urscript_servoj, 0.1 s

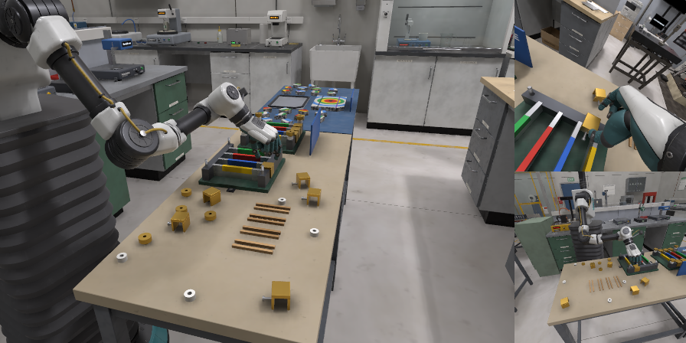R joints 0 37 97 1 -79 85, 427 -521 945, 20 3 -98, 26 -97 2, 28, tips 15 17 124, 15 76 126, 6 44 72, -10 40 62, -21 39 56. Torso joints 459. Base. Camera -467 -1042 1381, 77 48 -43, 52 -85 -1
servoj([0.0074, 0.6520, 1.6961, 0.0257, -1.3801, 1.4810])
rq_move(182)
set_thumb([0.015, 0.017, 0.124])
set_index([0.015, 0.076, 0.126])
set_middle([0.006, 0.044, 0.072])
set_ring([-0.010, 0.040, 0.062])
set_little([-0.021, 0.039, 0.056])
set_torso([0.459])
set_base([0.000, 0.000, 0.0000])

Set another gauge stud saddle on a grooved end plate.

servoj([0.0108, 0.6972, 1.7485, 0.0699, -1.4358, 1.4876])
set_thumb([0.015, 0.018, 0.124])
set_middle([0.006, 0.044, 0.073])
set_ring([-0.010, 0.040, 0.063])
set_little([-0.021, 0.040, 0.059])
set_base([0.000, 0.000, 0.0001])
